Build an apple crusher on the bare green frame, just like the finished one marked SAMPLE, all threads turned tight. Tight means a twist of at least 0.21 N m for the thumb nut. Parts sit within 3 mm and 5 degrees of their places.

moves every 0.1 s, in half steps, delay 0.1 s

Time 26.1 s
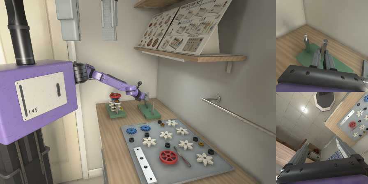C518 R483504328500600500540500592094e407482343 L524620567560553560571501429015e415557538

hold
L498500500
hold
hold
L498500500500498500517
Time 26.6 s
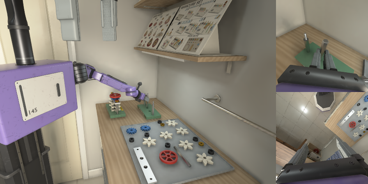C518 R483504328500600500540500592094e407482343 L524621567560553560571500429015e415557538

hold
L500500500
hold
hold
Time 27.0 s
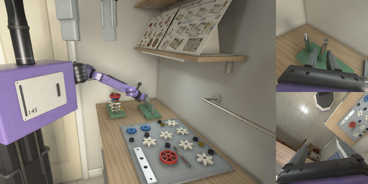C518 R483504328500600500540500592094e407482343 L524621567559553561571500430032e415557538

hold
hold
hold
L482484484
